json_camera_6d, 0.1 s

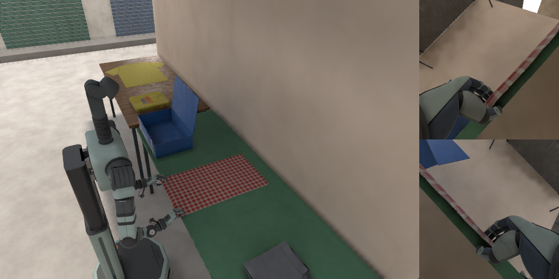R -177 449 1636, 66 14 74, 45 -86 -24, 23, tips 14 23 103, 17 58 105, 3 59 104, -11 58 103. L -309 292 1844, 80 30 51, -53 76 38, 22, tips 14 -23 104, 17 -57 104, 3 -58 104, -11 -58 102. Base. Camera 1330, 2 -80 -59
{"right": {"position": [-0.177, 0.449, 1.636], "rotation": [-0.600, -0.491, 0.632, 0.451, -0.860, -0.239], "gripper": 0.023, "thumb": [0.014, 0.023, 0.103], "index": [0.017, 0.058, 0.105], "middle": [0.003, 0.059, 0.104], "ring": [-0.011, 0.058, 0.103]}, "left": {"position": [-0.309, 0.292, 1.844], "rotation": [0.277, 0.576, -0.769, -0.528, 0.760, 0.378], "gripper": 0.022, "thumb": [0.014, -0.023, 0.104], "index": [0.017, -0.057, 0.104], "middle": [0.003, -0.058, 0.104], "ring": [-0.011, -0.058, 0.102]}, "base": [0.000, 0.000, 0.000]}

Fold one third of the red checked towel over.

{"right": {"position": [-0.177, 0.447, 1.634], "rotation": [-0.600, -0.488, 0.634, 0.474, -0.855, -0.210], "gripper": 0.008, "thumb": [0.014, 0.037, 0.100], "index": [0.017, 0.050, 0.103], "middle": [0.003, 0.056, 0.104], "ring": [-0.011, 0.055, 0.102]}, "left": {"position": [-0.309, 0.290, 1.843], "rotation": [0.281, 0.576, -0.767, -0.561, 0.747, 0.356], "gripper": 0.007, "thumb": [0.016, -0.046, 0.095], "index": [0.017, -0.044, 0.101], "middle": [0.003, -0.050, 0.103], "ring": [-0.011, -0.054, 0.102]}, "base": [0.000, 0.000, 0.000]}
